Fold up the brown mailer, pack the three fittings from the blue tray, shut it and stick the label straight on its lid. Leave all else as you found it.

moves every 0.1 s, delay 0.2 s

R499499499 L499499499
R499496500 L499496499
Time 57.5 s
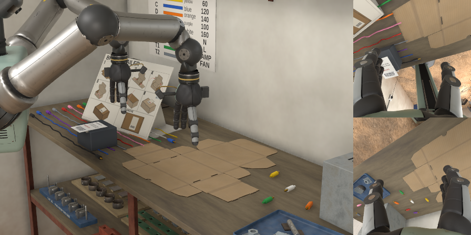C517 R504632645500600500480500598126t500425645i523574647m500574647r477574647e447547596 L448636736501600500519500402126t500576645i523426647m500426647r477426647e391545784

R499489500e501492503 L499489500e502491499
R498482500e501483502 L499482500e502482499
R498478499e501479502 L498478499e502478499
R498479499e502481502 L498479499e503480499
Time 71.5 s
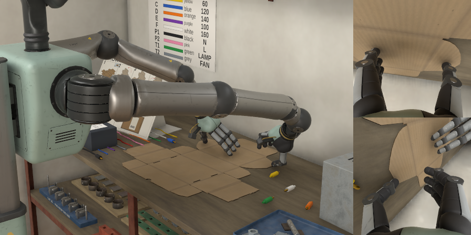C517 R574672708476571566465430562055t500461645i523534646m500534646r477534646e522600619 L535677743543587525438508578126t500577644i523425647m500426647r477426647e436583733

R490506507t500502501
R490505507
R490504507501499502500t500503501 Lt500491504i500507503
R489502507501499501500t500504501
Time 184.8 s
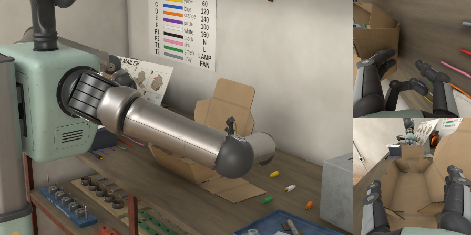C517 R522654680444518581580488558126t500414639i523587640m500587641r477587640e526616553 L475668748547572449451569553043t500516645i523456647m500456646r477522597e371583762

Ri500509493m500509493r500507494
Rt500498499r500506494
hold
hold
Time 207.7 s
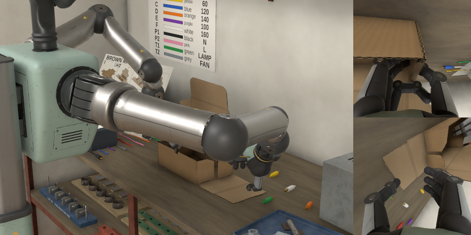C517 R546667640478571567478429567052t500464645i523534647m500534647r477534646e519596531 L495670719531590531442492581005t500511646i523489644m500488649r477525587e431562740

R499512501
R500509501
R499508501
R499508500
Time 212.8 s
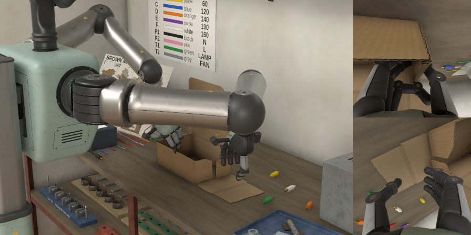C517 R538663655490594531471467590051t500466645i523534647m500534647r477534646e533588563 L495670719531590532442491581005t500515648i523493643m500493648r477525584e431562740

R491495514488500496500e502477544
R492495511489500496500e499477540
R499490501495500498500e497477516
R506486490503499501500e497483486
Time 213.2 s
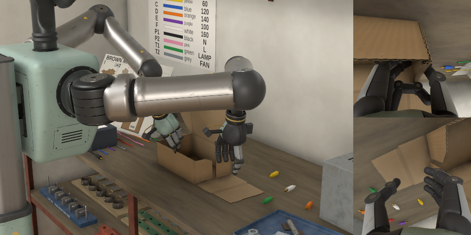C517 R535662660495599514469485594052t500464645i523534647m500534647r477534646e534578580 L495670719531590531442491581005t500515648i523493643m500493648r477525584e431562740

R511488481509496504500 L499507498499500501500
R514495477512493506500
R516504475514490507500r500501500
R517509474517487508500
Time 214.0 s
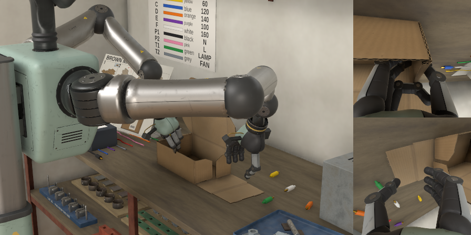C517 R545660644475588540454453575052t500464645i523534647m500534647r477535646e529584548 L495670719531590531442492581005t500515648i523493643m500493648r477525584e431562740

R499499501500500500500
hold
R499500500501502500500
R497501500503510502500
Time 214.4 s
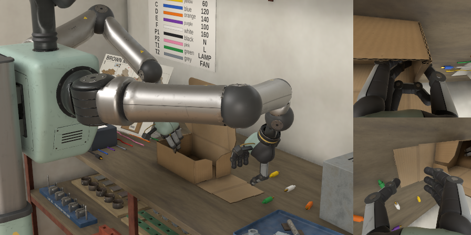C517 R547661642471585544452447570052t500464645i523534647m500534647r477535646e528584547 L495670719531590531442492581005t500515648i523493643m500493648r477525584e431562740

R495502500506519503500 L498509499
R495505499508519504500
R496510499509514504500 L498510499
R498515500509507503500 L498511499
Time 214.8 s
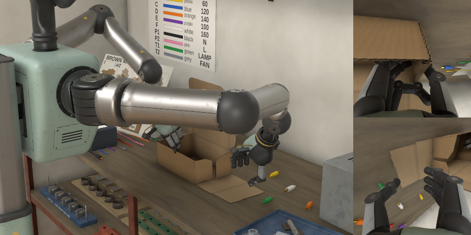C517 R546662641477581554468441574052t500464645i523534647m500534647r477535646e524588537 L495671719531590532442492581005t500515648i523493643m500493648r477525584e431563740

R499518500508503503500 L498512499
R499518500506501502500
R499515500504500501500
R499512501e501501502
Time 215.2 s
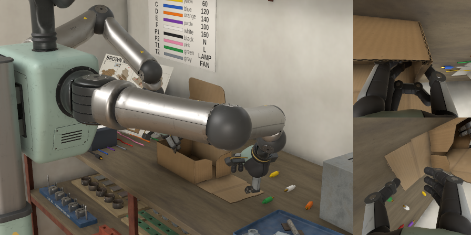C517 R545668641479573565477432570052t500464645i523534647m500534647r477535646e521592533 L495671719531590532442491581005t500515647i523493642m500493648r477525584e431563740

R499510502
hold
hold
R499502501t500497500
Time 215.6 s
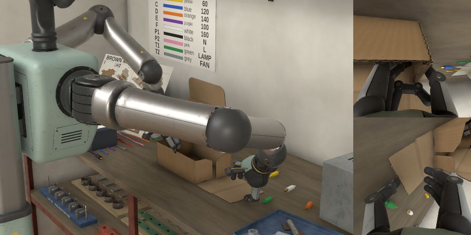C517 R545673642479571567478429567050t500466645i523534647m500534647r477535646e521593533 L495671719531590532442491581005t500515647i523493642m500493648r477525584e431563740

hold
Rt500496500
R496501505t500495500
R494502508t500494501
R493502510 L498512498
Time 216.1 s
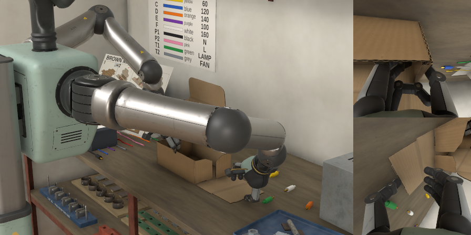C517 R545674642479571567478429567050t500466644i523534647m500534647r477535646e521593534 L495671719531590532442491581005t500515647i523493642m500493648r477525584e431563740

R493503510t500494501 L499512497
R491504511
R490506512 L500511495
R490507512t500498502 L501511495
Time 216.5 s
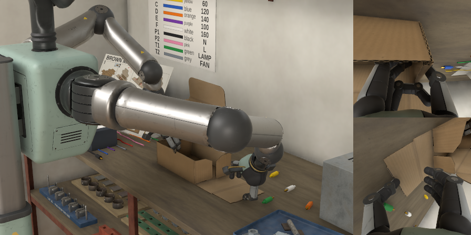C517 R544673644480572567478430568053t500463644i523534647m500534647r477535646e522593534 L495671719531590532442491581005t500516647i523494642m500494647r477525583e432563740

R490507511t500499502 L501511494
Rt500501502 L501511494
R490508511t500502502
R490507511t500504502
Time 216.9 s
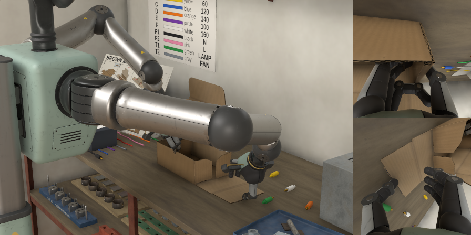C517 R543672645481573565477432570057t500459644i523534647m500534647r477535646e523593536 L495671719530590532442491581005t500517648i523494642m500494647r477525583e432563740

Rt500505503
Rt500507502
Rt500508502
Rt500509502
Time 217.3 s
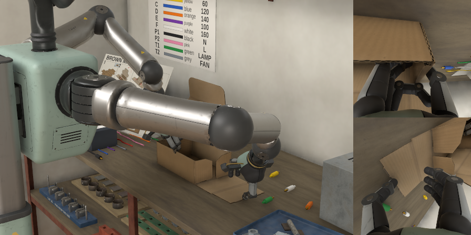C517 R543672645481574565477433570058t500458645i523534647m500534647r477535646e523593536 L495671719530590532442491581005t500517648i523495642m500495647r477526582e432563740

Rt500510502
Rt500511501
R490507511t500512501
R489506512504499503500t500512500
R489505513503499503500t500513500
R489504513t500514500
R489503513503499503500t500515499
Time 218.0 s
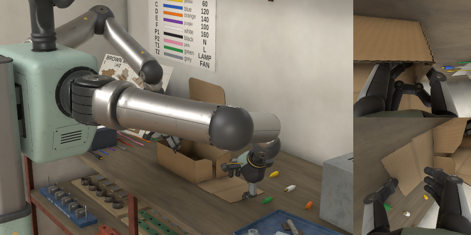C517 R543672645481575564477434571057t500459646i523534647m500534647r477535646e523593536 L495671719530590532442491581005t500517648i523495642m500495647r477526582e432563740

R489502513t500516499
R489502513503499503500t500518498
R489501512t500519498
R490500511503500502500t500520497
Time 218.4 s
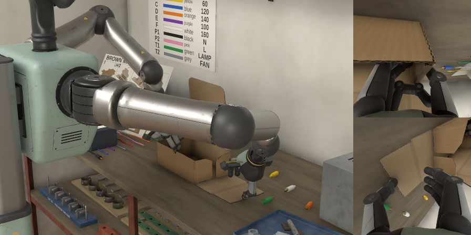C517 R543672646482576562476435572058t500458646i523534647m500534647r477535646e523592537 L495671719530590532442491581005t500517648i523495642m500495647r477526582e432563740

R497499505501501501500t500505499
R499496501499500500500t500493500
R499497501498500500500t500490501
R499497502498500500500
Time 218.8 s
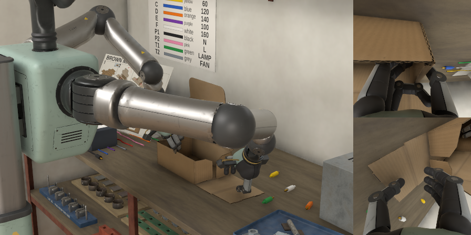C517 R540671649480576562476435572044t500472644i523534647m500534647r477535646e524592538 L495671718531590532442491581005t500517648i523495642m500495647r477525582e432563739

R499496502498500499500t500495500
R499496502497500499500
R499497502497500499500
R499498502498500499500
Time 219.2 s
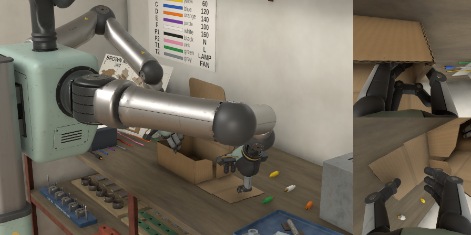C517 R540670649481578560476437574052t500465645i523534647m500534647r477535646e525591540 L495671718531590532442491581005t500517648i523495642m500495647r477525582e432563739

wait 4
R500500500
R500501500
hold
hold
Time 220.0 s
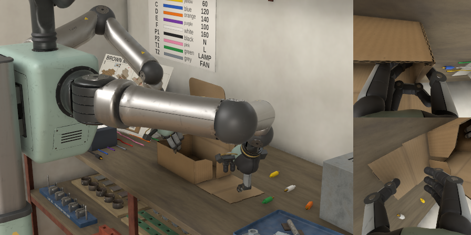C517 R540670650482579558475439575052t500464645i523534647m500534647r477535646e525591540 L495671718531590532442491581005t500517648i523495642m500495647r477525582e432563739

hold
R506496490501500501500 L498508498
R512493480503501501500 L498506499
R512493478504501501500
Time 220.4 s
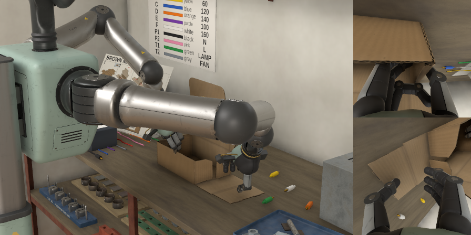C517 R541669648481579559476438575052t500464645i523534647m500534647r477535646e524591539 L495671718531590532442491581005t500517648i523495642m500495647r477525583e432563739

R509497482504500501500
R506503489504500501500 L498506499498500500500
R503508495504500502500 L498506499497500500500
R500512498504500502500 L498506499497501499500
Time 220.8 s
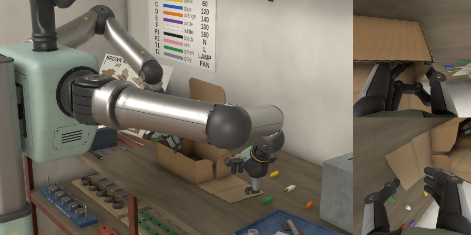C517 R546668640481575564477433571052t500464645i523534647m500534647r477535646e520592532 L495671719531590531442492581005t500517648i523494642m500494647r477525584e432563740

R499512499504500501500 L498506500497501499500
R499508500 L497507500497500500500
hold
R499500501500500500500
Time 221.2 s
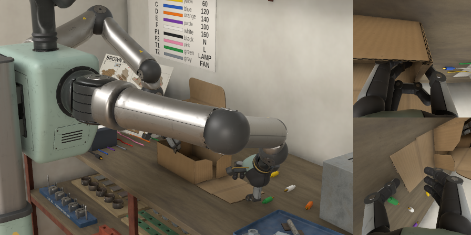C517 R546672639479571567479429568052t500464645i523534647m500534647r477535646e520594531 L495671719533590529442495581005t500517648i523494642m500494647r477524584e429563742

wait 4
R499499500
hold
hold
R499499501
hold
hold
L497507500497500500500
L497507501496500499500
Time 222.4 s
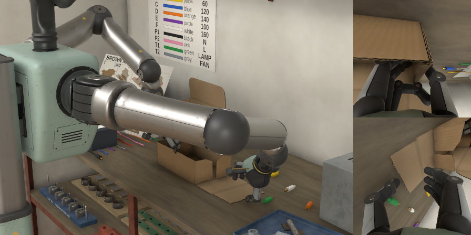C517 R546672639479571567479429568052t500464645i523534647m500534647r477535646e520594531 L495671719533590529442495581005t500517648i523494642m500494647r477524584e429563742

L497507501495500499500
L497507501495500499500
L497507500496501499500
L497507500
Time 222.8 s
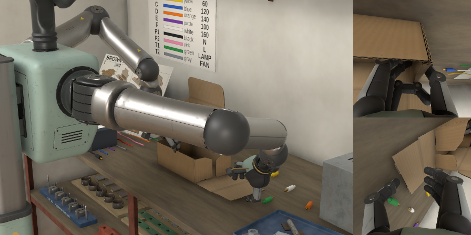C517 R546672639479571568479429568052t500464645i523534647m500534647r477535646e520594531 L495670719535590525442500581005t500517648i523494642m500494648r477524585e426564745

hold
hold
R499497504
R499494507
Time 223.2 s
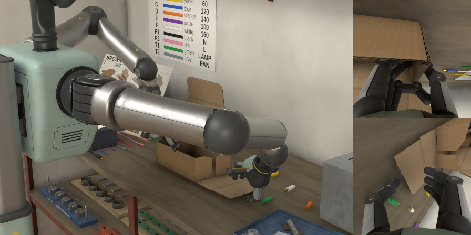C517 R546672639479571568479429568052t500464645i523534647m500534647r477535646e520594531 L495670719536590524442501582005t500516648i523494642m500494648r477524585e425564745

R497495508
R495498508
R495499507
R496499506 L498508499
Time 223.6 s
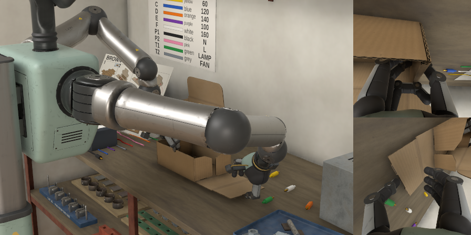C517 R545671642479571567479429568052t500464645i523534647m500534647r477535646e521593533 L495670719536590524442501582005t500516648i523494642m500494648r477524585e425564745

R495499506499500500500e503497505 L498508499498500500500
R494500507t500503500 L499508498
R495500508498499499500 L499509498499500501500
R494500507497499499500t500507500 L500510497500500502500
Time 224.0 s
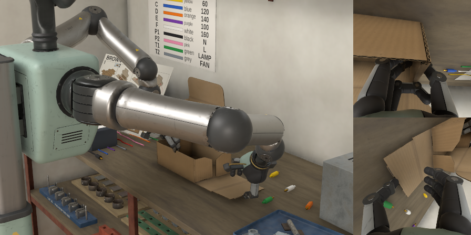C517 R544671644480572566479431569057t500459645i523534647m500534647r477535646e522593534 L495670719536590524442501582005t500517648i523494642m500494648r477524585e425564745

R495500507497500499500t500508500 L500511497500500503500
R495500507498500499500t500510500 L501511496500500503500
R495500508498500500500t500511500 L501512495501500503500
R495500508497499500500t500512500 L502512494501500503500e516503489
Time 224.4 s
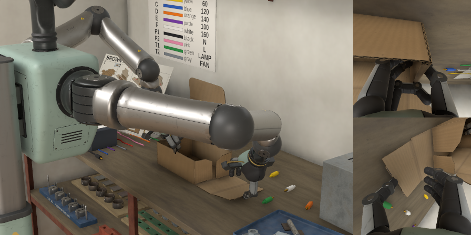C517 R544671644482576562477435573058t500458645i523534647m500534647r477535646e523592536 L495671719533590528442496581005t500517648i523495642m500495647r477524584e428564743

Rt500513499 L501511494501501502500
R495500507t500515499 L501510494501501502500
Rt500516499 L501510494
R495499506502500501500t500517499
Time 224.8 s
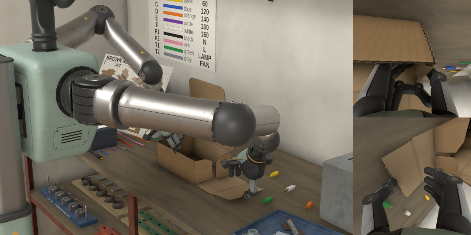C517 R544672645482579559476439575059t500458645i523534647m500534647r477535646e524591538 L496671718531590532442491581005t500518648i523496642m500496647r477526582e432563739

Rt500518498
Rt500519498
Rt500519498
R494499508t500519498
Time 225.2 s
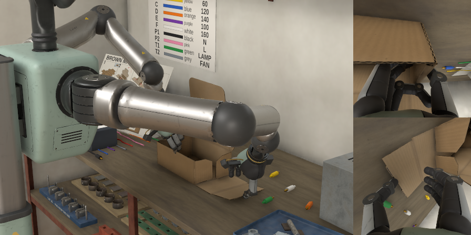C517 R544672645482579559476439575056t500460645i523534647m500534647r477535646e524591538 L496671718530590532442491581005t500518648i523496642m500496647r477526582e433563739

R494498510t500519497
R493496510t500519497
R493495510t500520497
R493495511
